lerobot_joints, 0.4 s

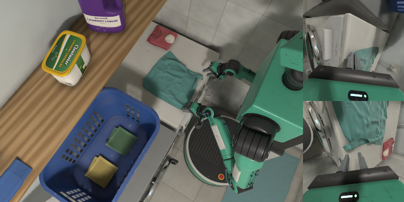R joints -31 -4 -9 135 -11 -70 94, 365 -197 71, 58 -1 -82, 82 -1 58, 29. L joints -19 11 -42 119 -38 -66 -43, 379 72 25, 71 4 -70, 70 -2 71, 2. Torso joints 808. Base. Camera 293 577 1403, 19 -31 -93, -87 -49 -2
{"right_j1.pos": -30.9, "right_j2.pos": -4.2, "right_j3.pos": -8.8, "right_j4.pos": 135.2, "right_j5.pos": -11.2, "right_j6.pos": -69.7, "right_j7.pos": 94.3, "right_grip.pos": 26, "left_j1.pos": -18.7, "left_j2.pos": 11.0, "left_j3.pos": -41.9, "left_j4.pos": 119.2, "left_j5.pos": -38.3, "left_j6.pos": -66.5, "left_j7.pos": -43.0, "left_grip.pos": 1, "t1.pos": 808.4, "forward.pos": 0.0, "left.pos": 0.0, "turn_left.pos": 0.0}

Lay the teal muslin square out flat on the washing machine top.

{"right_j1.pos": -25.6, "right_j2.pos": -3.4, "right_j3.pos": -6.3, "right_j4.pos": 136.7, "right_j5.pos": -7.9, "right_j6.pos": -81.8, "right_j7.pos": 92.5, "right_grip.pos": 26, "left_j1.pos": -18.6, "left_j2.pos": 11.0, "left_j3.pos": -41.9, "left_j4.pos": 119.3, "left_j5.pos": -38.2, "left_j6.pos": -66.6, "left_j7.pos": -43.2, "left_grip.pos": 0, "t1.pos": 807.9, "forward.pos": 0.0, "left.pos": -0.1, "turn_left.pos": 0.0}
